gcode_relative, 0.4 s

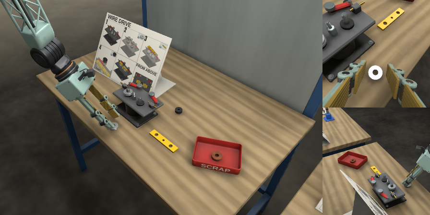R 730 -153 52, 32 -44 -84, -81 -59 0, 53. Camera 350 -854 802, 51 54 -67, 73 -69 0

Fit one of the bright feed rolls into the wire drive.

G91 G1 X2.8 Y-4.1 Z-17.2
